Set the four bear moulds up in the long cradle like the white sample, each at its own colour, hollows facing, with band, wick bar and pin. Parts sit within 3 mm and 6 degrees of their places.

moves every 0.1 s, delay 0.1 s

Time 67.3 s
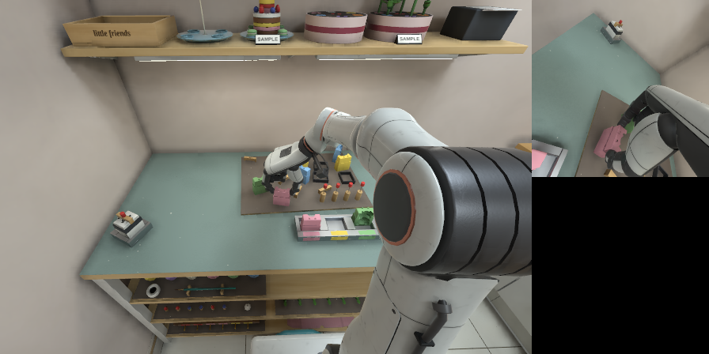C541 R513634387508599513402505519028t521532676i522601678m509561594r486558584l470558575e540534280

hold
hold
R500494499m500502498r500502498l500501499
R500489499500501500500
R501485499500507501500
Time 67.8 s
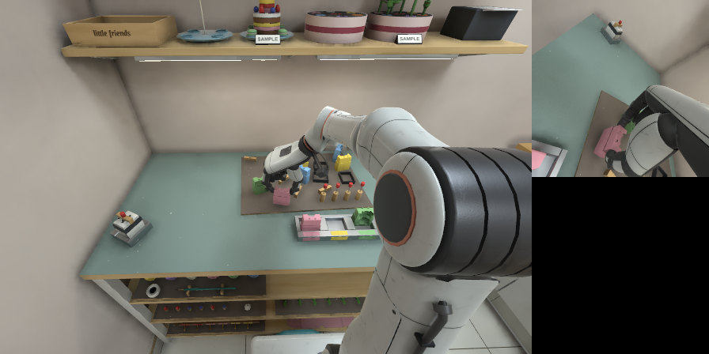C541 R513633387508599513402505519029t521532676i522601678m509563590r486559580l469559573e540533280

R503484499500515501500
R505484498500521500500
R505485497500524500500
R505488497500525500500
R506489497501525500500
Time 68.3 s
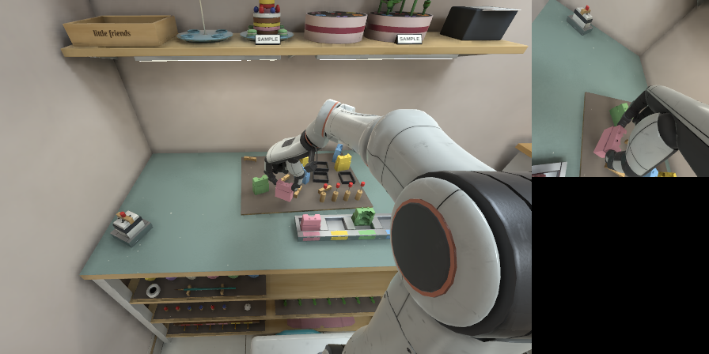C541 R515625386511599508414505551030t521532676i522601678m509564589r486560580l469560572e539532270

R506490497501524500500
R505491496500523500500
R505493496500521500500
R506494497501520500500
R506495497501520500500
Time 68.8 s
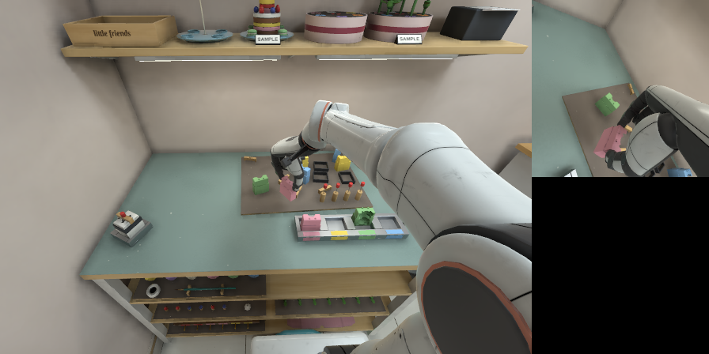C541 R518621385513599502444505583030t521532676i522601678m509564589r486560580l469560572e539531259

R506494497500520500500
R506495496500520500500
R506495496500520499500
R506496496500520499500
R507496496500520500500
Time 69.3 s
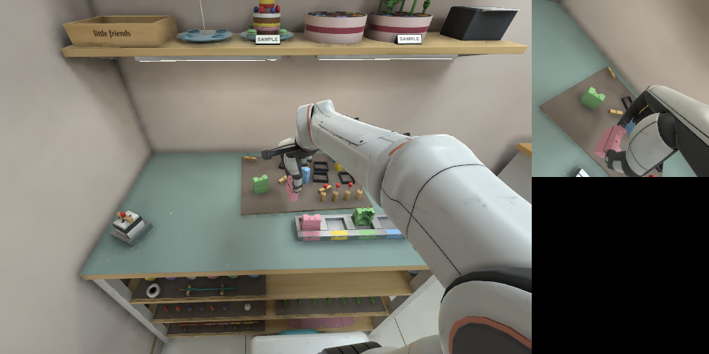C541 R521619383512599498480505598030t521532676i522601678m509564589r486560580l469560572e540531253

R508497495500521500500
R508498495500522500500
R508498494500523500500
R509499493500525500500
R510500493499527499500
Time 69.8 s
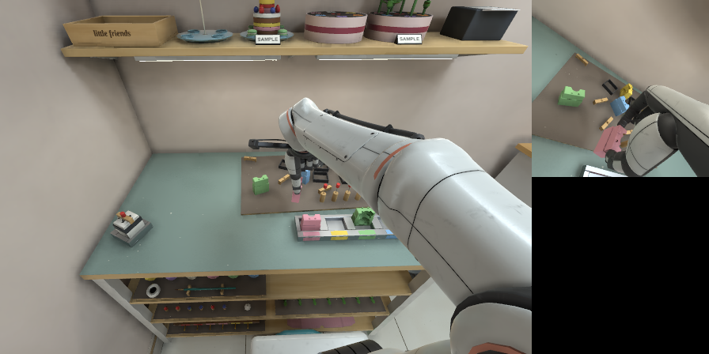C541 R525618380508599494522504597030t521532676i522601678m509564589r486560580l469560572e541532251

R510501492499529499500
R511502491499530499500
R511503490499531500500
R510505490499531500500
R510507489498531499500
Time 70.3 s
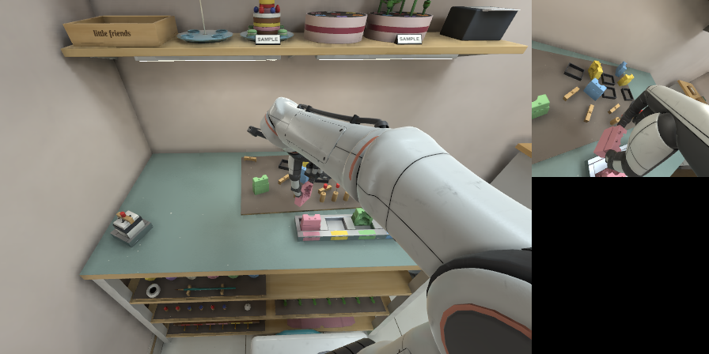C541 R531619375503600491571505570030t521532676i522601678m509564589r486560580l469560572e540531257

R510509487497532499500
R509511487497532499500
R507513487497530499500
R505513487496526499500
R503510490496519499500
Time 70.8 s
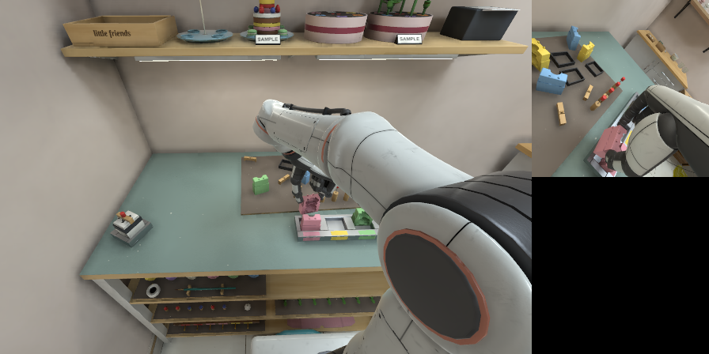C541 R535624369497599488598505520030t521532676i522601678m509564589r486560580l469560572e537531268

R502507493497513500500
R501504496498506500500
hold
hold
hold
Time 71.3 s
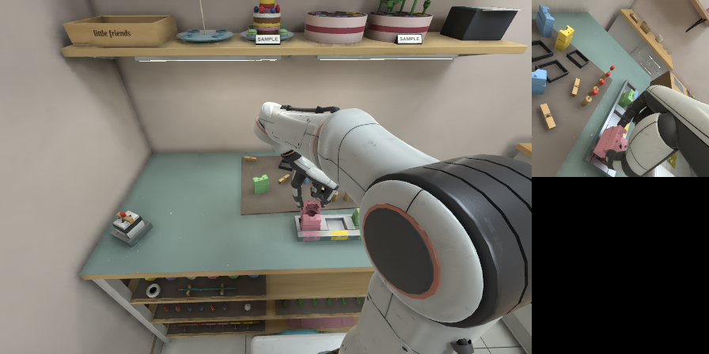C541 R535627366496599486600505504030t521532676i522601678m509564589r486560580l469560572e535532274

R500502495499500500500
R500506492t503518497r499501499
R500509494499500501500
R500510498
R501511500
R500510499
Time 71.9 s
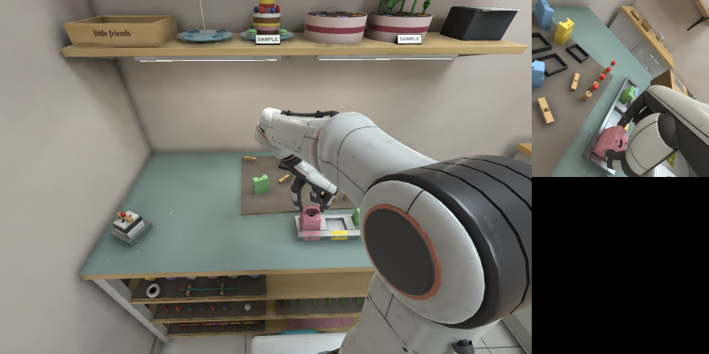C541 R535631364495599484600505504030t523532677i522601678m509564589r485561579l469560572e535532274

R500507499
R501504500t501518496r500501500
hold
hold
hold
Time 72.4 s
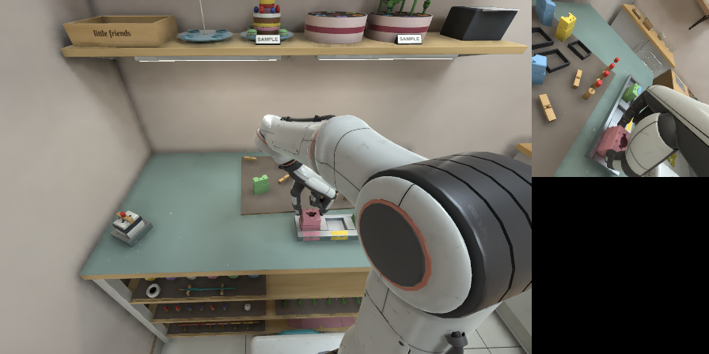C541 R535634364495599484600506504030t522532677i522601678m509564589r486561579l469560572e534533275

Rt501509499i501491499
Rt500500501i500499500
Rt500499500i500501500
R500501499t500499500i500501500
Rt500498500i500502500
Rt500497500i500503500
hold
Ri500501500m500499503r500499502l500499502
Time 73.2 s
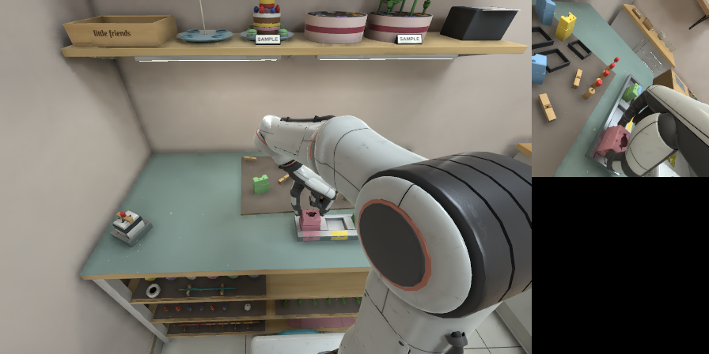C541 R535635364495599484600505504035t522529677i521605678m509564589r486561579l469560572e534533275

Rm500499508r500496505l501497504
Rm500499508r500497509l501497508
R501497500m500500509r500500506l501499504
R501492500m500499508r500499504l500500502
R501486499m500499507r500500503l500500502
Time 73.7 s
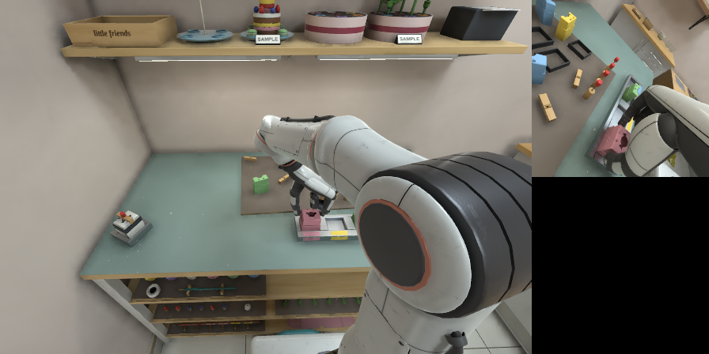C541 R535634364495599484600505504036t522527677i521606678m509563598r486558587l469557579e534533275

R500481499
R498477502t500496500i500504500r500500503
R494475506500498500500r500500503l501500502
R484476516500495500500i500504500r500500503l501500502
R471481528500492500500r500500502l501500502
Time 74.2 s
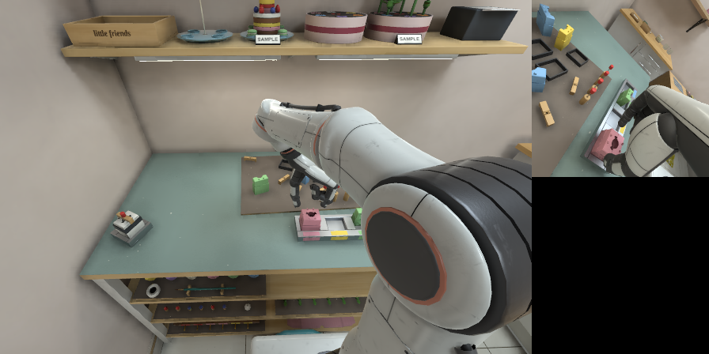C541 R534624365495599485600505505040t522524677i521609678m509562605r486558591l469557581e535532273

R461489538500489499500t500499500l500499502
R457498541500488500500
R457505542501488501500m499500501l501499501
R456510542501488501500
R458512540501489501500
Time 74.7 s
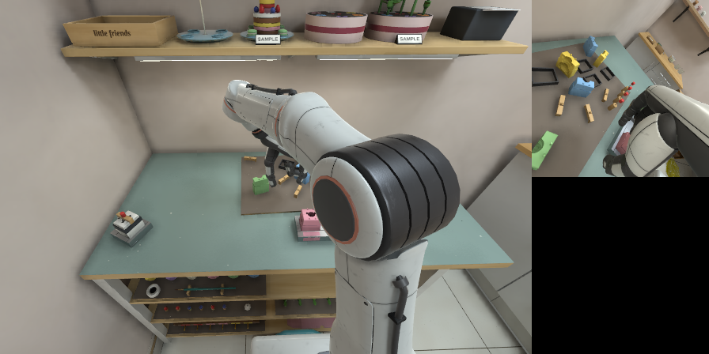C541 R514619384499599484597505524042t522523677i521610678m509562605r486558593l469556584e526537289

R462511536502490501500
R470507528502493501500
R480504519502496502500
R490502510502498502500
R497500504
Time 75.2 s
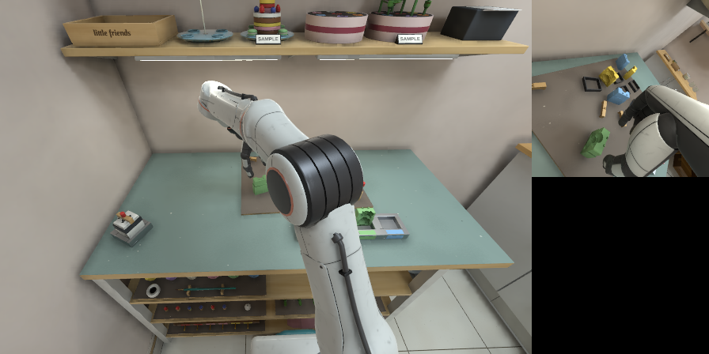C541 R496624401502599484593505538042t522523677i522610678m508562606r486558593l470555584e516547304

hold
hold
hold
hold
R501505498500499500500
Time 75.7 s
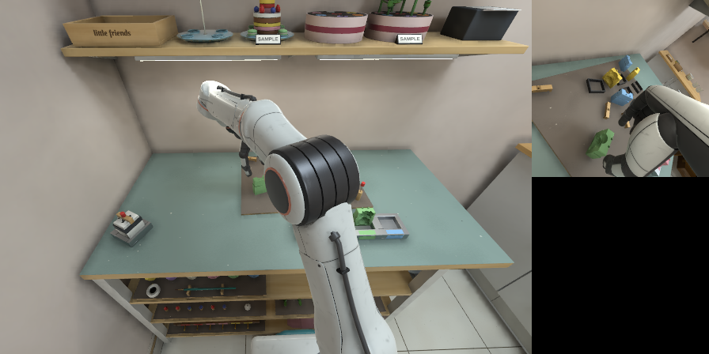C541 R495624403501599485592505538042t522523677i522610678m508562606r486558593l470555584e515547304

R501511498
R500518499
R500522499t500504500i500497500
R501518499t500507500i500492500
R501511499i500490500
